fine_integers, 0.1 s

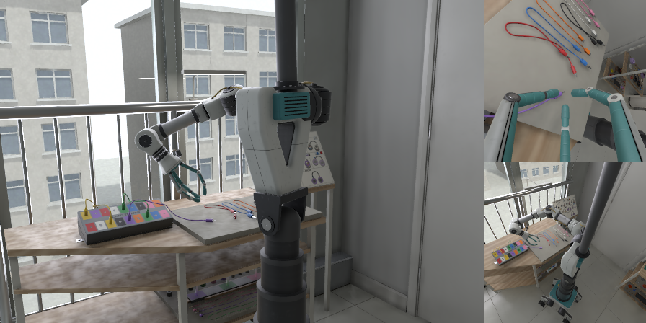R 492 -145 120, -44 -47 -77, -89 32 32, 26, tips 0 -20 200, 17 10 199, -17 10 200. Base. Camera -628 870 533, 65 -74 -18, -75 -66 -1
49234,-14478,11961,15121,-19233,1301,2649,0,-1971,19992,1667,995,19948,-1711,1001,19969,0,0,0

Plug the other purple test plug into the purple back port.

48445,-14481,9359,13474,-19622,711,2701,0,-1966,19995,1668,1005,19943,-1721,1000,19964,2,-7,0
